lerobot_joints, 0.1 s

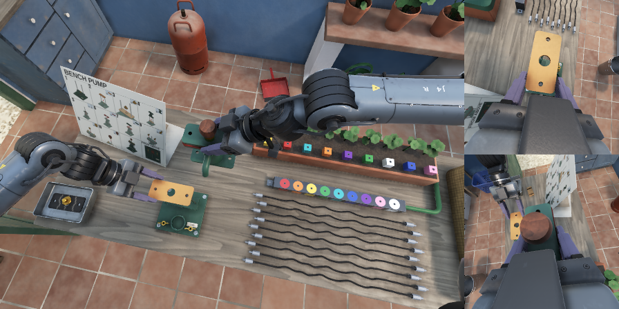R joints 93 47 -100 124 -35 -9 95, 456 -11 384, 29 67 -69, 92 -39 0, 60. L joints 62 54 -79 97 -68 20 17, 405 187 221, -25 -58 -78, -92 39 1, 59. Torso joints 593. Base. Camera 214 -12 880, 35 -8 -93, -21 -98 0
{"right_j1.pos": 92.6, "right_j2.pos": 46.9, "right_j3.pos": -100.2, "right_j4.pos": 123.9, "right_j5.pos": -35.4, "right_j6.pos": -9.3, "right_j7.pos": 94.6, "right_grip.pos": 64, "left_j1.pos": 62.0, "left_j2.pos": 54.0, "left_j3.pos": -79.4, "left_j4.pos": 97.3, "left_j5.pos": -68.4, "left_j6.pos": 20.0, "left_j7.pos": 17.3, "left_grip.pos": 63, "t1.pos": 593.2, "forward.pos": 0.0, "left.pos": 0.0, "turn_left.pos": 0.0}

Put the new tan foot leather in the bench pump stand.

{"right_j1.pos": 92.7, "right_j2.pos": 47.4, "right_j3.pos": -100.0, "right_j4.pos": 124.1, "right_j5.pos": -35.1, "right_j6.pos": -8.9, "right_j7.pos": 94.5, "right_grip.pos": 53, "left_j1.pos": 61.6, "left_j2.pos": 53.7, "left_j3.pos": -79.7, "left_j4.pos": 96.5, "left_j5.pos": -68.1, "left_j6.pos": 19.9, "left_j7.pos": 16.6, "left_grip.pos": 53, "t1.pos": 593.8, "forward.pos": 0.1, "left.pos": 0.2, "turn_left.pos": 0.0}
